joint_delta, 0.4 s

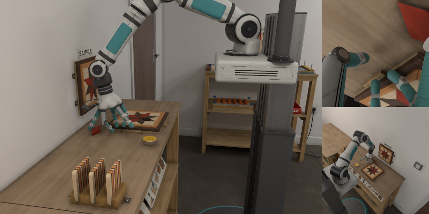R joints -19 59 85 6 50 123, 565 191 35, -24 0 -97, -31 -95 7, 45, tips 0 -30 146, 113 -36 129, 18 25 146, -18 25 146, -112 -37 130. Torso joints 844. Base. Camera 188 1240 465, 17 -94 -30, -98 -17 0

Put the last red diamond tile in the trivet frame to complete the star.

R500483505499513501499t500501500i500500500m500500500r500500500l499500499 B500500500
